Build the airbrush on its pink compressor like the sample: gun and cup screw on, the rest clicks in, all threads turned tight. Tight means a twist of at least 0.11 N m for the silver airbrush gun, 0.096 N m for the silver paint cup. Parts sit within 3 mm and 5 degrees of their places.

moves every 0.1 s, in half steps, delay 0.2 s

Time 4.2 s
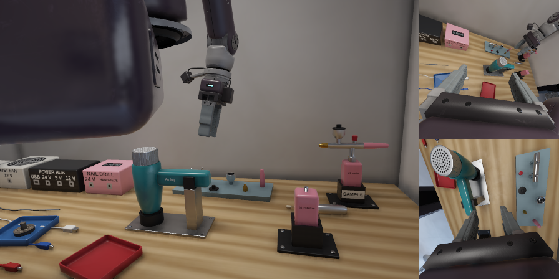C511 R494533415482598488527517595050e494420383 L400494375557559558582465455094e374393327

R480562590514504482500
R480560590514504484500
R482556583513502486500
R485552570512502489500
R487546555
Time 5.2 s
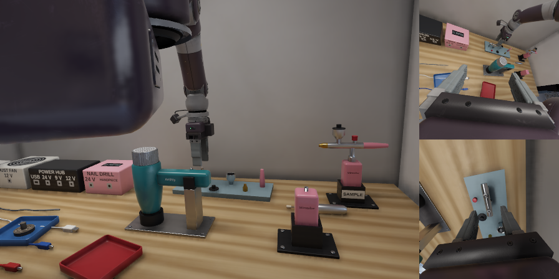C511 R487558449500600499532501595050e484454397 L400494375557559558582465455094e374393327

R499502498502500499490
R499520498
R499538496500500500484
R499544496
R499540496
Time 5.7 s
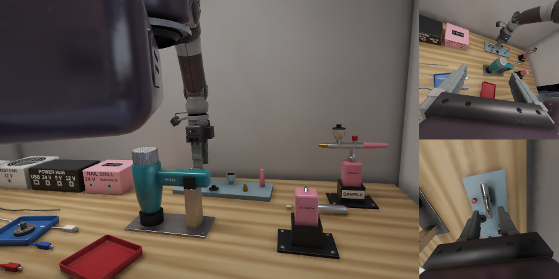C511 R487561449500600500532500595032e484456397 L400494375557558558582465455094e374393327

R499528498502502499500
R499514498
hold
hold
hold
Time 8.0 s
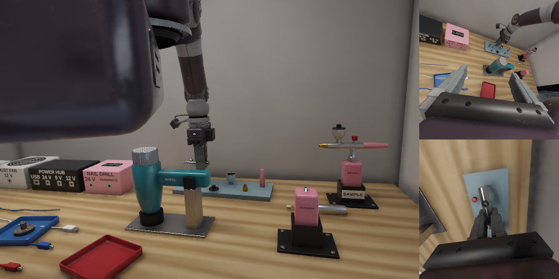C511 R489560447500600501523499597014e484453397 L400494376557558558582464455094e374393327

R548484444498412501500
R548484444498412501500
R548484444498410499500
R547484442499410498500
R549484442500412500500
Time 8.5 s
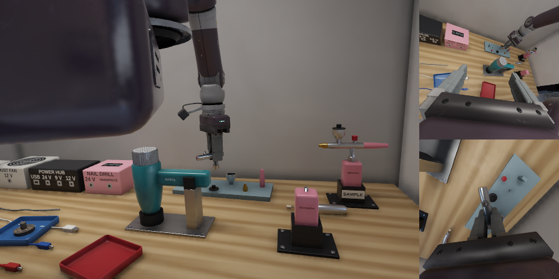C511 R500552433500600501448499585014e493438392 L400494375557558558582465455094e373393327

R550482439498412501500
R550482439498410499500
R550482439499410498500
R552480437498412501500
R553478435498412501500
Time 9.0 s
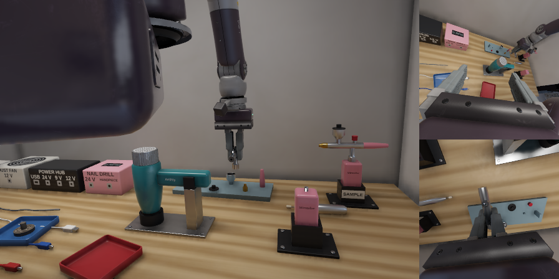C511 R515547416500600501400500508014e504428383 L400494375557558558582465455094e373393327

R555480434500412500500
R555480434499412498500
R557478432499412498500
R557478432498414499500
R556482430498424499500
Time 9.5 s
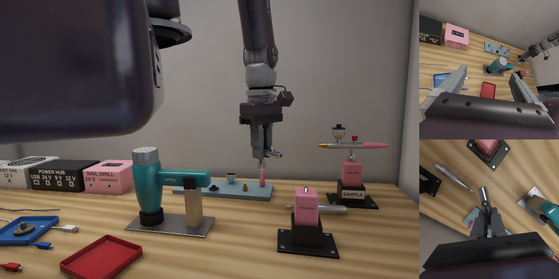C511 R530542399500600501427501432014e515420372 L400494375557558558582465455094e373393327

R552486431500438500500
R544494439500462500500
R535500452499484498500
R517500471
hold
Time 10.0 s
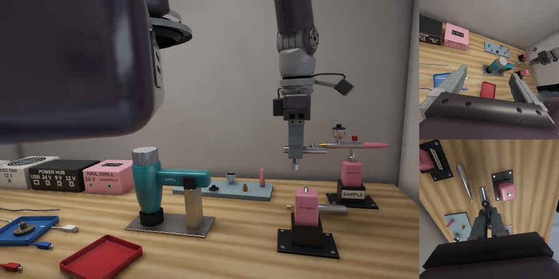C511 R544539381499600501474501403014e524417361 L400494375557558558582465455094e373393327

R498498499
hold
hold
hold
R494502477
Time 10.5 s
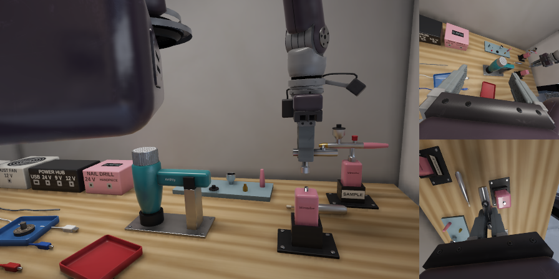C511 R545539379500600500474500403014e525417361 L400494375557559558582465455094e373393327

R487506458
R485506452
R487504456
R492508471
R497512490
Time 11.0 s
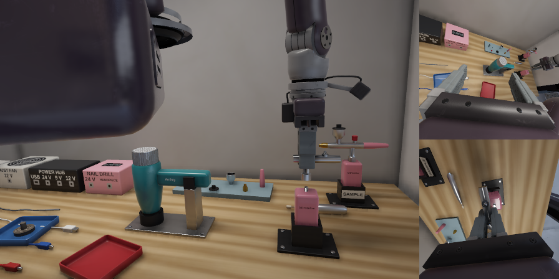C511 R543541370500600501474501403014e526417357 L400494375557559558582465455094e373393327

R498514499
R498514501
R498508501
hold
hold
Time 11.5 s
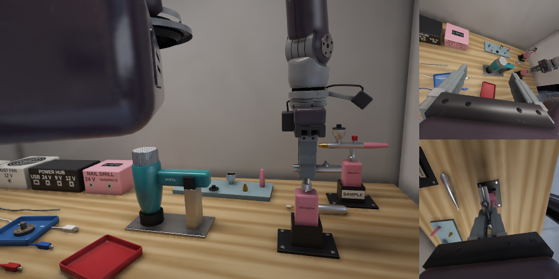C511 R543545369500600500474500403014e528420357 L400494375557559558582465455094e373393327

R499500498500550500500e507498504 Le499500498
R499498498500600500500
R499498498500616500500
R498498499500616500500
R498498499499616498500
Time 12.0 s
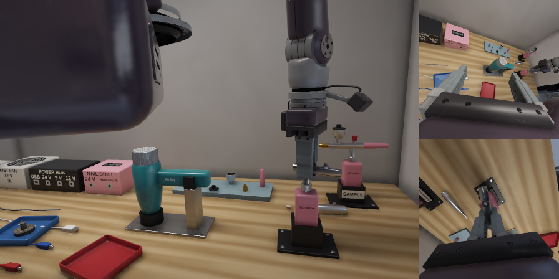C511 R543545369500600501432501426014e529420358 L400494375557558558582465455094e374393327

R498498499500618500500
R499498498500618500500
R499498498498616501500
R498498499498616501500
R498498499500618500500
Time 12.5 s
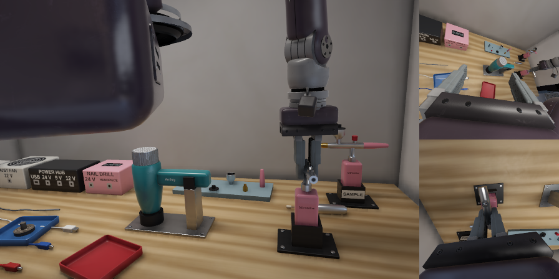C511 R543545369500600500407501538014e528420358 L400494375557559558582465455094e374393327

R498498499500618500500
R498498499500610500540
R498498499500568500540
R498498499500524500540
R498498499500504500522
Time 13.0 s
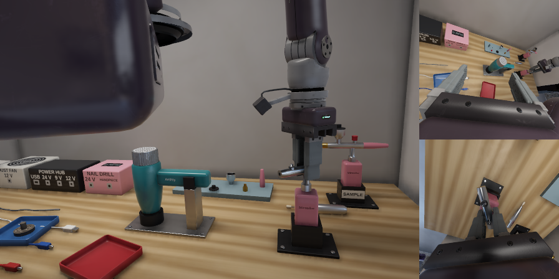C511 R542545369500600500475501597035e528420358 L400494375557559558582465455094e374393327

hold
hold
R494498500
R468498502
R440496509
R438496533
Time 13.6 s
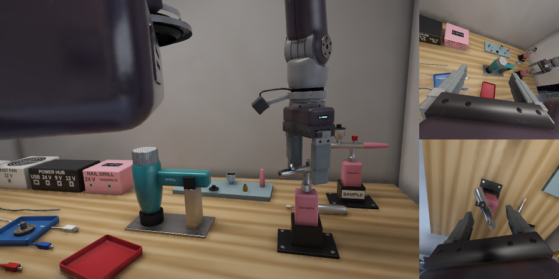C511 R541545369500600500479501598072e526419359 L400494375557559558582465455094e374393327

R452496554
R480498567
R510500572
R540500560
R560498540
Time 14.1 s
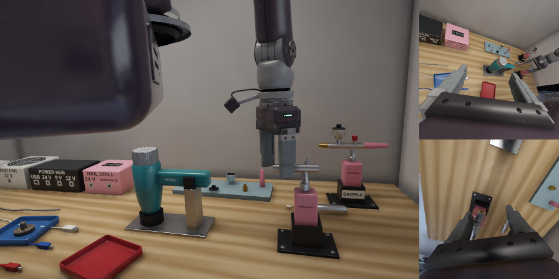C511 R531544382501600499479501598073e518420368 L399494375557558558582465455094e374393327

R569498511
R568498482
R557496456
R537496437
R506498428
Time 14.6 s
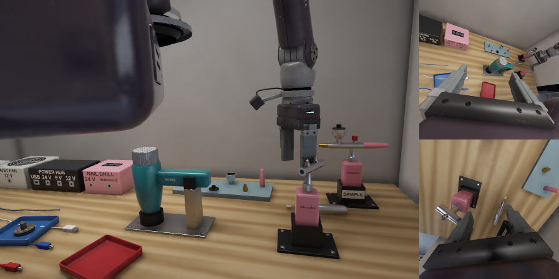C511 R547545386500600499479500598072e527424364 L400494375557559558582465455094e374393327

R479498427
R452498442
R435498463
R428498494
R429498522
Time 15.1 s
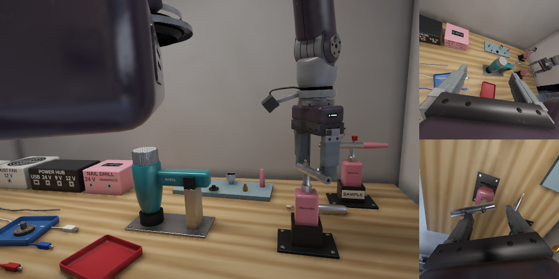C511 R544544370500600500479500598072e527420358 L400494375557559558582465455094e374393327

R444498548
R467498564
R497500569
R526500568
R550498549
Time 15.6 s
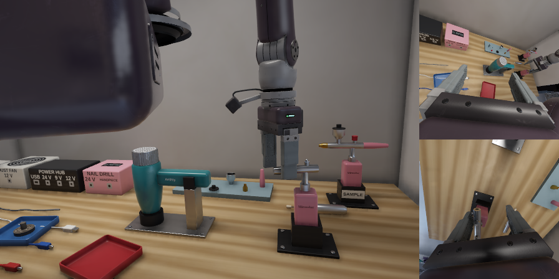C511 R530544380501600499479501598073e518420367 L400494375557558558582465455094e374393327

R567498526
R571498496
R566498468
R545498443
R521496429
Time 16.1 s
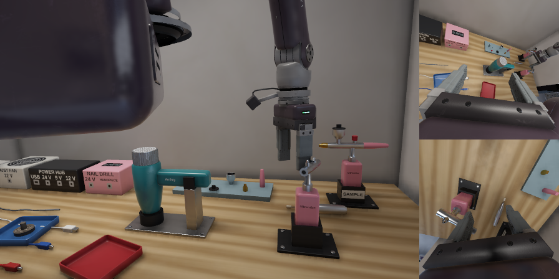C511 R544544388500600499479501598072e524424367 L400494375557559558582465455094e374393327

R489496426
R464498435
R441498455
R429498479
R428498510
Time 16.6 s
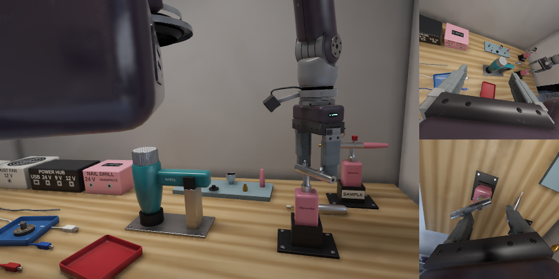C511 R545544370500600500479500598072e527420357 L400494375557559558582465455094e373393327

R438498531
R461498525
hold
hold
hold
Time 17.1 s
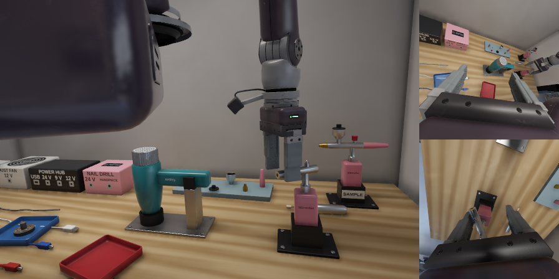C511 R531544373501600499479501598072e520419363 L400494375557559558582465455094e374393327

hold
hold
R522500490
R545500482
R552500478502498499500
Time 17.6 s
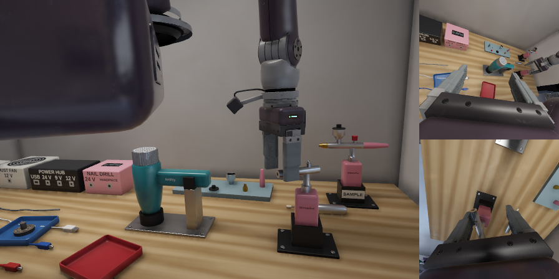C511 R532544373500600499479501598072e522419362 L400494375557558558582465455094e374393327

R546500478502498499460
R529498486502500499460
R509498496500500500460
R498498499499500498480
hold
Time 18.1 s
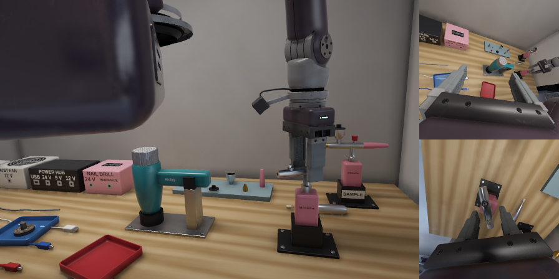C511 R543545369500600501479499598032e528420357 L400494375557559558582465455094e374393327

R498498499500500500500
R498498499500506500500
R498498499500534500497
R498498499500566500500
R498498499500580500500
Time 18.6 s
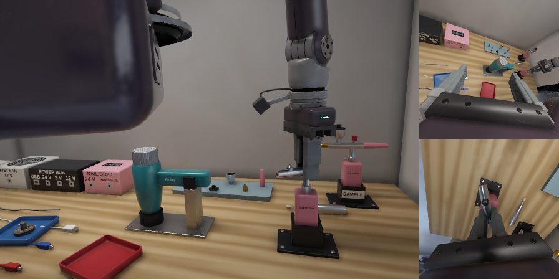C511 R543545369501600501483500599015e527420357 L400494375557559558582465455094e374393327

R498498499500576500500
R498498499500548500500
R498498501500518500500
hold
hold
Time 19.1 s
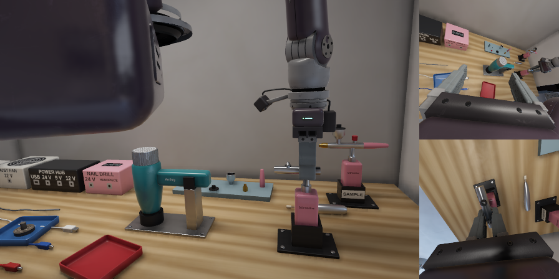C511 R543545369501600500538500593017e527420357 L400494375557559558582465455094e374393327

R498498501500504500523
hold
hold
R498498499
R498494499
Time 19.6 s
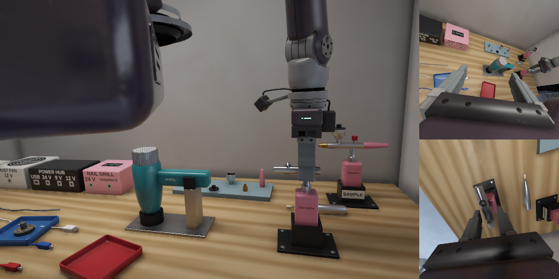C511 R543545369501600500539500592040e527420357 L400494375557559558582465455094e374393327

R498472499
R498450501500496500500
R491444515500474500500
R483452529500450500505
R479474545500432500500
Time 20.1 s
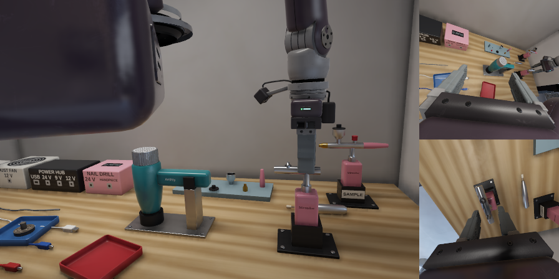C511 R543538370501600500537500593040e523413355 L400494375557559558582465455094e374393327

R477494554500422500508
R475502556501418502500
R475502556501416502511
R475504556500416500500
R473506557500418500503
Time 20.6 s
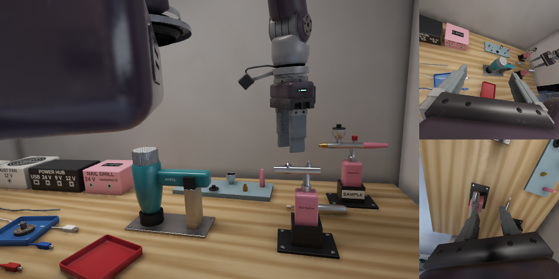C511 R537533382500600500477500597048e518412361 L400494375557559558582465455094e374393327

R473510557500418500500
R474512558501418502500
R472516561502416501500
R472520561502416499500
R473524563502418499500
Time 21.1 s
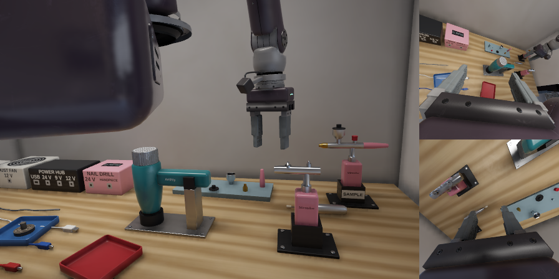C511 R531536398500600499414500552054e513417371 L400494375557559558582465455094e374393327

R471526563500418500500
R471530563501416502500
R471532565502416501500
R470534566502418499500
R470534568502418499500
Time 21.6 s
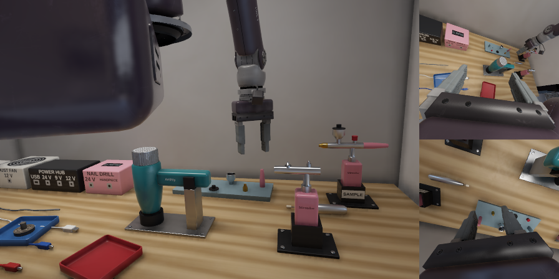C511 R522544418500600499406499467054e506430384 L400494375557559558582465455094e374393327

R470536568502416501500
R470536566502420501500
R471540565502432499500
R474542560502448499500
R480540549502470499500
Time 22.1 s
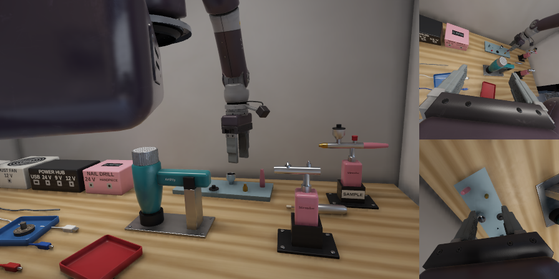C511 R514555437500600499455499411054e500448392 L400494375557559558582465455094e374393326

R485532537502488499500
R492518519
hold
hold
hold
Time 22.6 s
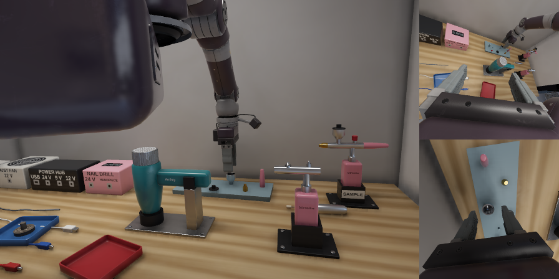C511 R510563447500600499474499403054e497462395 L400494376557559558582465455094e374393326

R499514498502500499496
R500530500502500499493
R499536498
R499530498
R499522498
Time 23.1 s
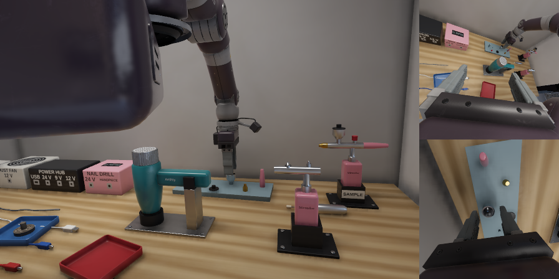C511 R510567447500600500474500403047e497465395 L400494375557558558582465455094e374393326

R499512498
R499504498
hold
hold
R499496498501500502460
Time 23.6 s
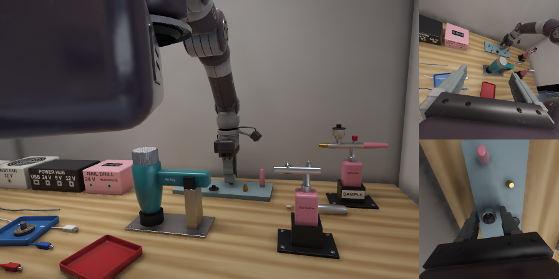C511 R510572447500600500474500403047e497471394 L400494375557559558582465455094e374393326

R499496498501500502460
R499498498500500500461
hold
hold
hold
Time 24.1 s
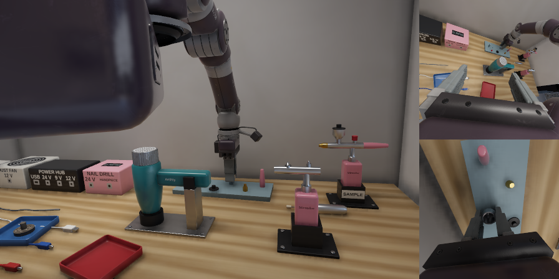C511 R510572447500600500474500403029e497472394 L400494375557559558582465455094e374393326

R499472496
R500444494
R506422476
R515414453
R524424432
R528440416498498501500
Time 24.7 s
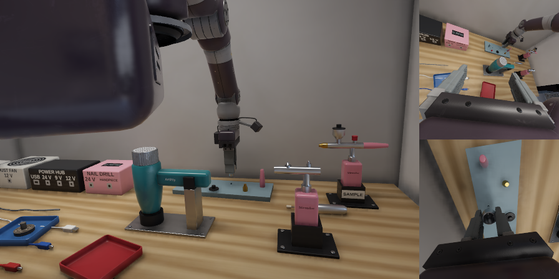C511 R512560444500600501474501403029e499452393 L400494376557559558582464455094e374393326

R532448409
R534450408498498501500
R532450409
R532452407496498501500
R534452407496496501500
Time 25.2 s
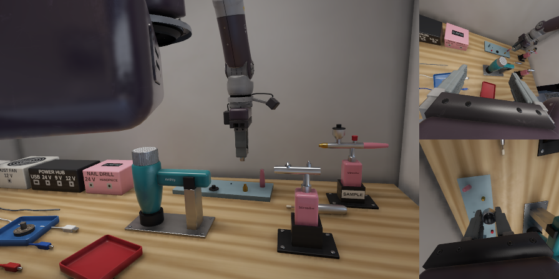C511 R520545422500600502475501403029e505428382 L400494375557558558582465455094e374393327

R534454407
R534454407498498499500
R532456409
R533466411498498501500
R533476419498498501500
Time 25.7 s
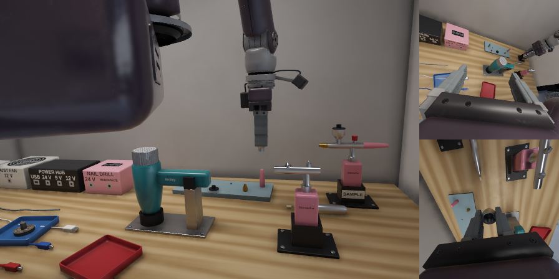C511 R528534400500600501477501403029e510415370 L400494375557559558582465455094e374393327

R528488433
R522498449
R513500470
hold
R499498498
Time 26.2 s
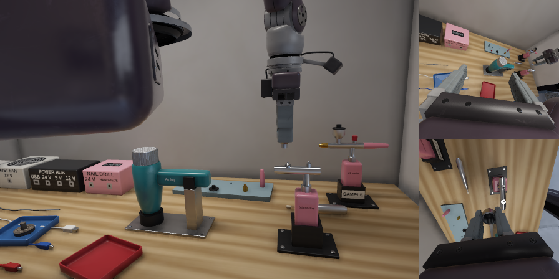C511 R536529380499600500478500402029e515408358 L400494375557558558582465455094e374393327

hold
R497498497
R495502483
R491506467
R488508462
